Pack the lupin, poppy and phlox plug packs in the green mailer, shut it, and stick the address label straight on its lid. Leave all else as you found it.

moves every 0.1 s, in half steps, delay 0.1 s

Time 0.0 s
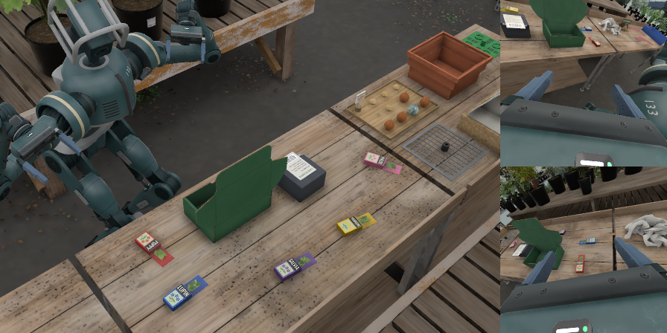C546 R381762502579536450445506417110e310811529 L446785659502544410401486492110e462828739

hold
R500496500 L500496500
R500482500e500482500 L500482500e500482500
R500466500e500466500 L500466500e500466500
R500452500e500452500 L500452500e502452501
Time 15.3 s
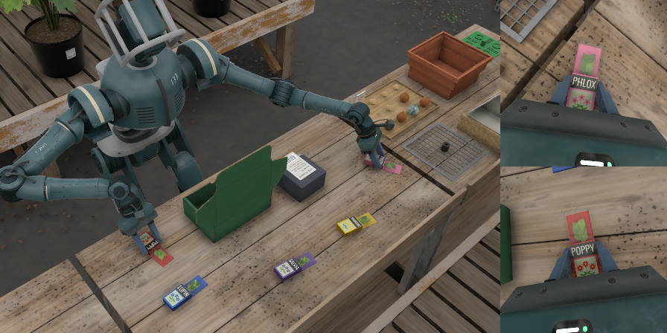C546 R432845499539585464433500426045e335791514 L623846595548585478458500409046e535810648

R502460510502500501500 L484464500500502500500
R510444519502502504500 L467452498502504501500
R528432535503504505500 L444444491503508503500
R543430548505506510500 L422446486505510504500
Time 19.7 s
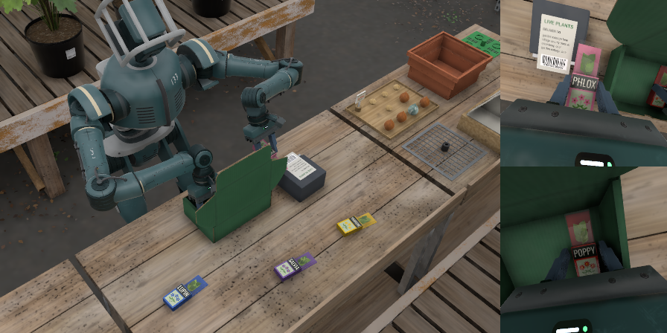C546 R475839527515595472425493434054e401791507 L520817572525595481424507435046e539786647

R483412504501504498500e501472498 L449490464e492464445
R473422498501510498500e487460494 L429494447e483462422
R456450483500522500500e468456491 L427502432e476476408
R445470469500530500500e452454488 L432508426
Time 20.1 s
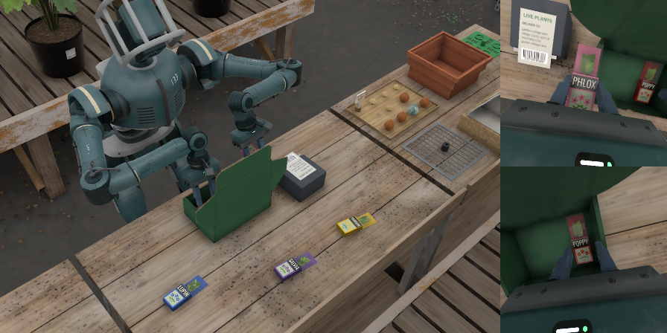C546 R471822528515595472422494438043e399784506 L508816563525595481424507435046e538779636

R439486458500536500500e441474486 L451512434
R438490452501538498529e441486489 L472512447
R442494448501538498500e443480493 L491508471
R446494443500538500500e441478495 L499504489
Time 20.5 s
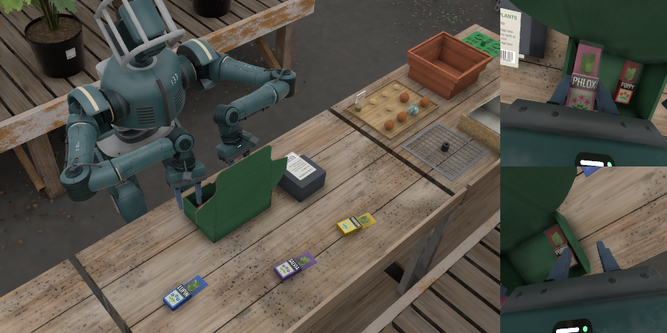C546 R458819519508595469408495461053e388777503 L499818550525595481424507435046e532778620

R451494440498538499500e447486497
R457496437498536499500e457502498
R462498433501538498500e464506498
R469500429501538498500e472504499
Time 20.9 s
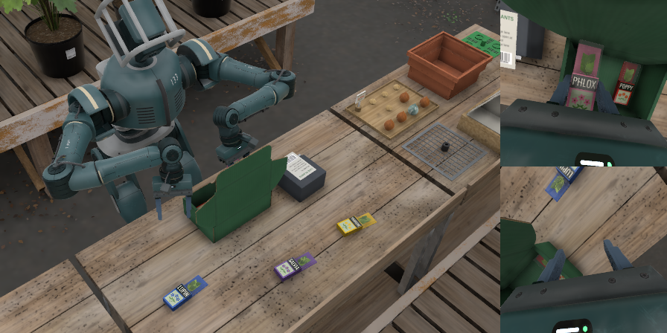C546 R448818505500595468401496488072e377775503 L499819550525595481424507435046e531778619

R478502428498538499500
R484504426498538499500
R496506425498536499500
R506508426498536499500
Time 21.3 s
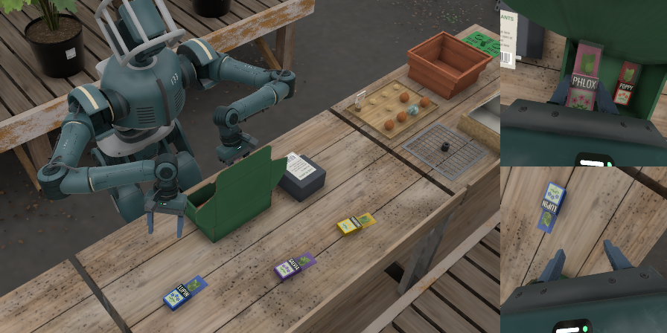C546 R444819490492595469401497516072e373775503 L499819550525595481424507435046e531778619

R517510431498538499500
R526512433500538497500
R533516436500536497500
R541518440498536499500
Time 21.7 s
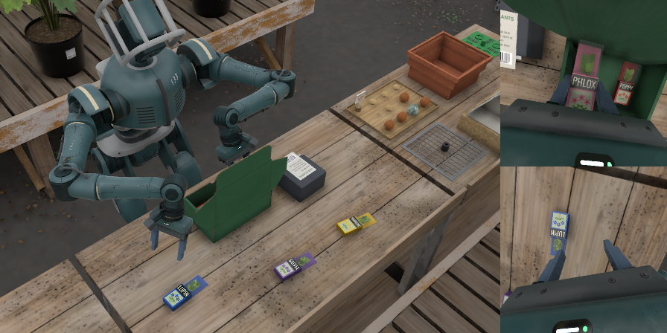C546 R448821475485595472410498543072e380777503 L499819550525595481424507435046e531778619

R550520448498536499500
R553520453500536497500
R548518462500532497500
R540514471498526499500
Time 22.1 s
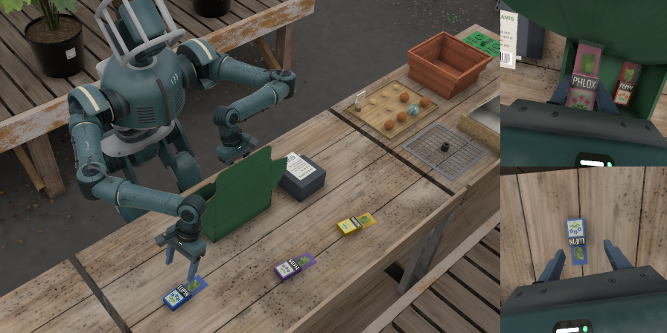C546 R458825464479595478424499565072e398778506 L499819550525595481424507435046e531778619

R526508485
R511502496498504499500
R501500498498500499500
R500500500
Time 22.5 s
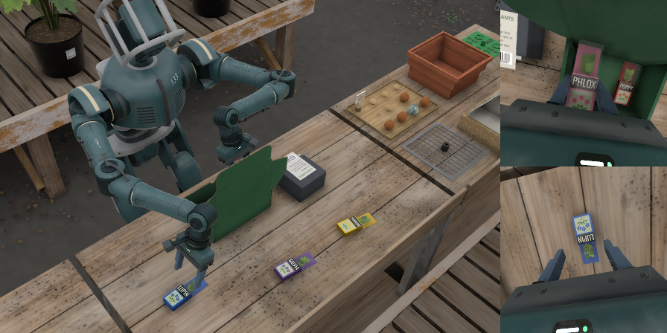C546 R462827461478595479431500572072e409779510 L499819550525595481424507435046e531778619

R500502500 L500502500
R497512500 L500506500
R494526498 L500514500
R490546494 L500536500
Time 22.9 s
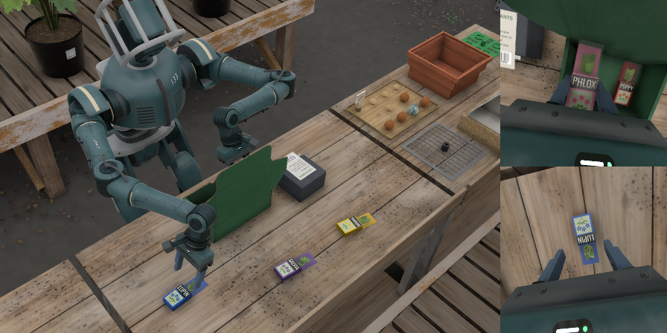C546 R461828461478595478430500572072e408779510 L499820550525595481424507435046e531778619

R485562493 L502558501
R487566491 L502574501
R488556490 L500578500
R492536493 L501572498
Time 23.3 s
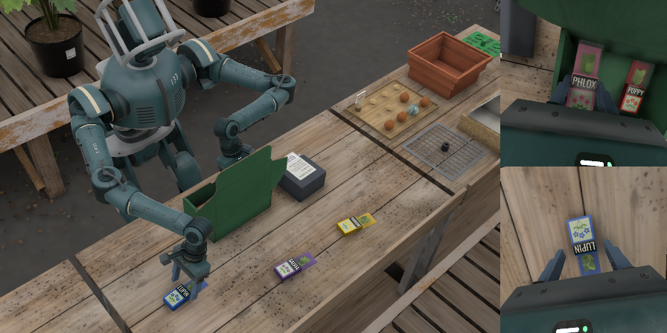C546 R459839460478595479430500572072e405785508 L500830550525595481424507435046e532784620

R494522495500500500471 L503560497500502500509
L503540497
L501526498
L501512498
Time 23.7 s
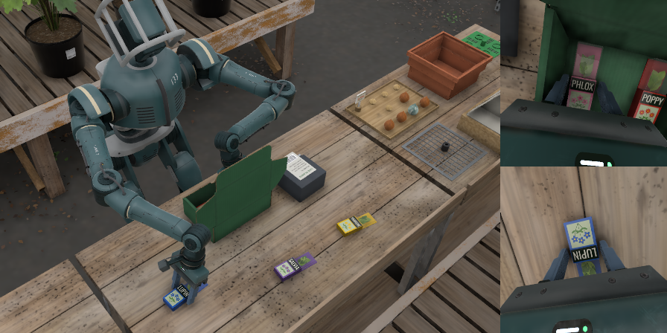C546 R458845458478595479430500572054e405788508 L500844550524595480423507436055e531791620

hold
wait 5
R502492501 L499492502
R500480503 L499480502
R493464508500496500500 L496456505
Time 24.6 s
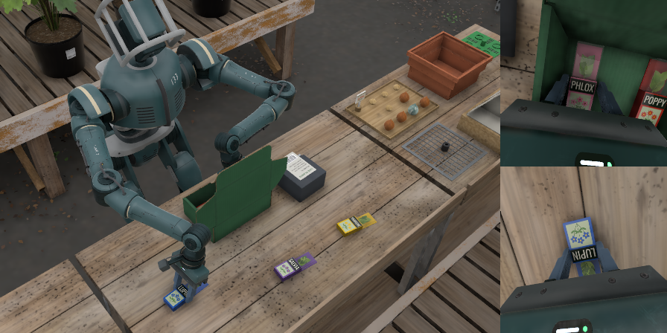C546 R458844458478595479430500572045e405787508 L500844550524595480423507436055e531791620

R483452514498490499500 L493430508
R467444527497478500500 L492412512500502500500
R458444540497470500500 L495408515500506500500
R457448553497466500500 L503424518498516499500
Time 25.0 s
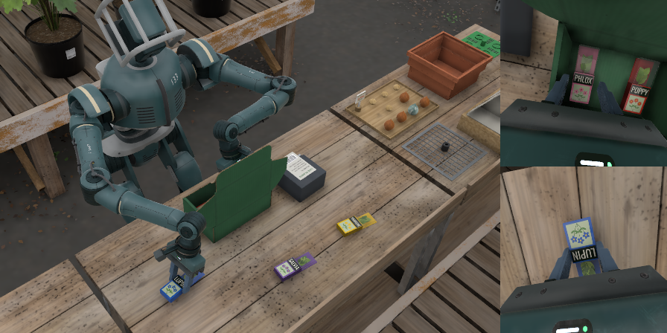C546 R454835462480595476424501565045e396783505 L499831551524595480423506436055e532785620

R462450562499462502500 L509442521497526500491
R473452572499462502500 L515456526497532500500
R483456578499462502500e450474500 L518460526497536500484
R496464584499462502500 L518464526496538502500
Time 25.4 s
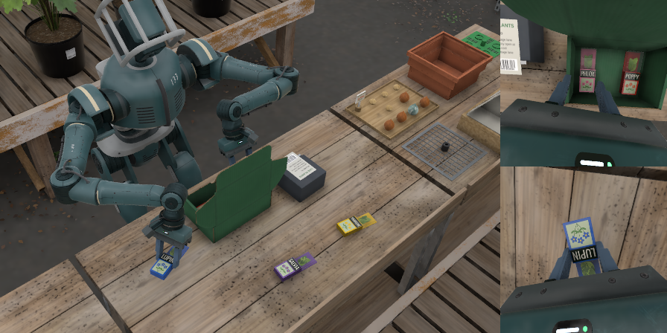C546 R447824474487594469410502543045e379779502 L500817555521594475413506450046e535779627

R508468586499462502500 L518464526496536502500
R521472586498462499500 L518464526497536500500
R526478586498462499500 L518464526497538500500e511492554
R535484585499462502500 L516464527496538502500e508492555
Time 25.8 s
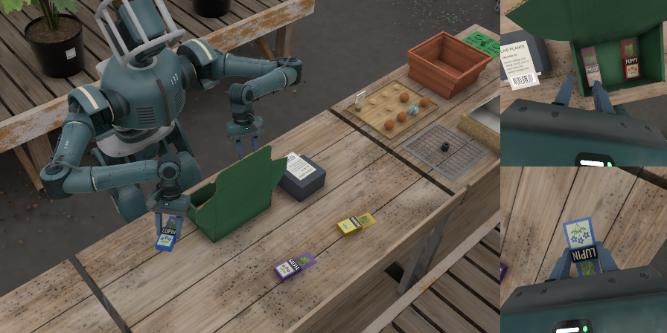C546 R448817492496593465401502516045e375775503 L504809561512594467403504475036e538778638

R542486586499462502500 L518464528496538502500
R549492581497464500500 L518464528497538500500
R551496578497464500500 L518464528497538500500
R558498576497462500500 L519466530497538500500
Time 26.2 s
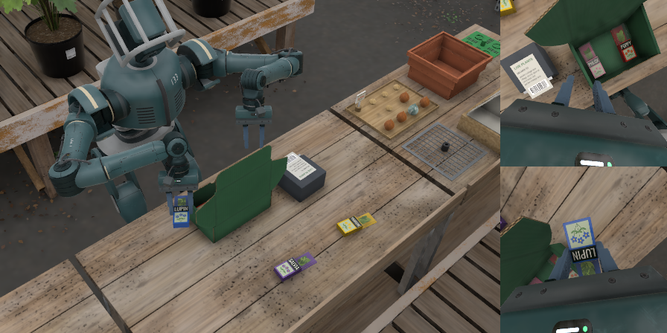C546 R456814510506593463401502489045e383772503 L508801567501593462400503503036e539777649

R564500573498462499500 L519470530496536502500
R569506567498462499500 L519474527496532502500
R573508563497462500500 L517480523497528500500
R576512552497462500500 L513490516500520500500
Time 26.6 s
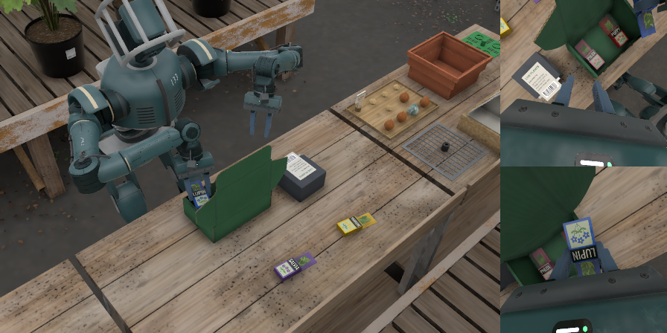C546 R469814526516592465408502462045e396772506 L512794573490591460404502529036e540778658

R580516542497464500500 L506496508500510500500
R573516529498468499500e551502523
R559514517498476499500 L500500500
R533508507498486499500
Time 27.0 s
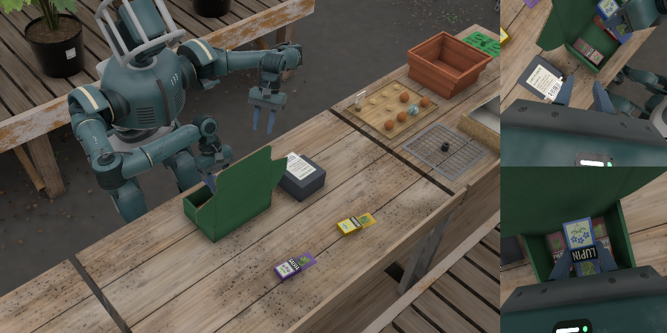C546 R486817535525592468421500439045e409773511 L514793575487591461407503538036e540778660

R511502502
hold
hold
R501506496
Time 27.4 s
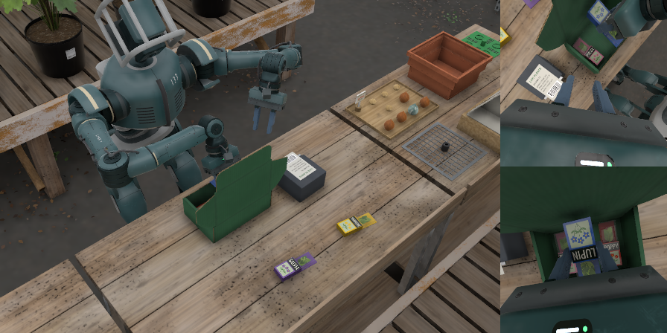C546 R490818536527591469425500434045e412773512 L514793575487591461407503538036e540778660

R504514493
R505534491
R507554492
R504572495
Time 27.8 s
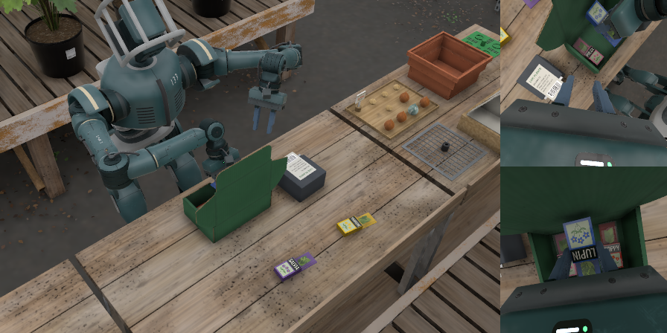C546 R491822535527591469425500434045e412775512 L514793575487591461407503538036e540778660

R501578498
R500572500
R500560500500500500509
R500540500
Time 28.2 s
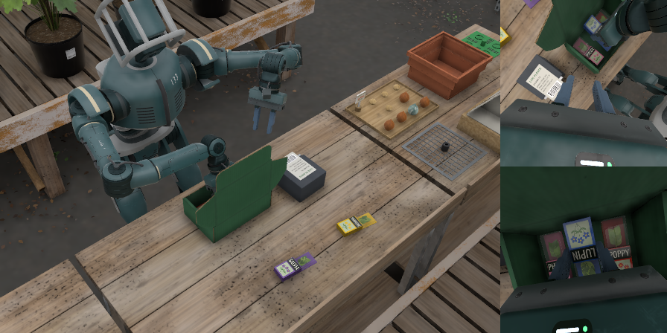C546 R491837534527591469425500434045e412783512 L514793575487591461407503537036e540778660

R500524500
R500512500
hold
hold
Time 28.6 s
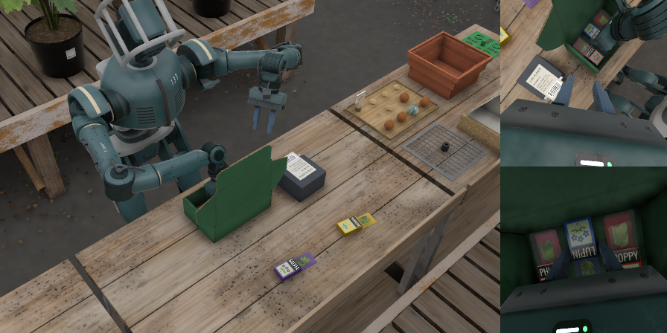C546 R491844534527591469425500434054e413786512 L514793575487591461407503538036e540778660

R500496500
R499486502
R499470502
R496442505
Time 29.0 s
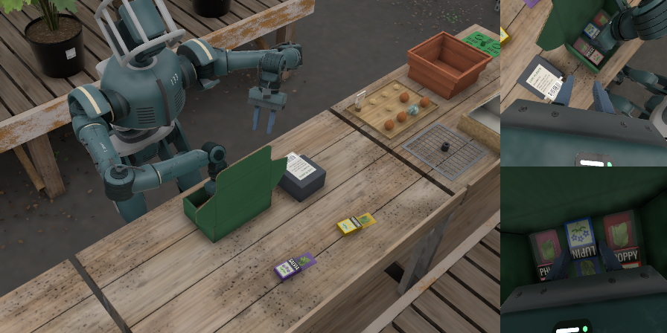C546 R491843535527591469425500434054e413786512 L514793575487591461407503538036e540778660

R492418509500500500490
R488402514
R483398517497500497540e493440502
R476398524494500495500
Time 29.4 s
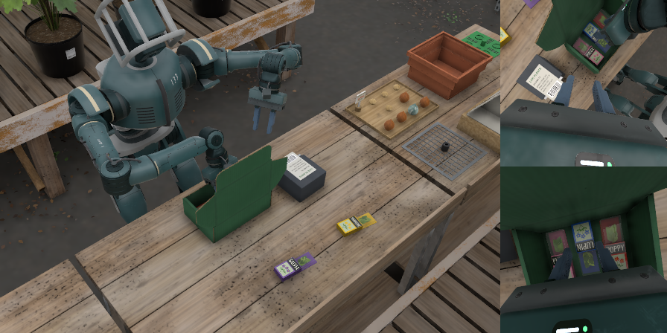C546 R490830536527591469425500434046e412778512 L514793575487591461407503538036e540778660

R471398531492500493500
R469400534492502493500
R467400532491502492500
R468400531489500491500e486422520
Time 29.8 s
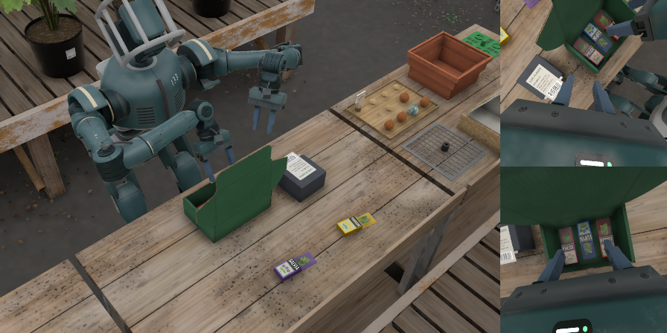C546 R485808541531589465425500434073e410765513 L514793575487591461407503538036e540778660

R474402528490500494500e479412524
R482412518492500493500e474416528
R488430511494500495500e476436524
R495458503e485464514
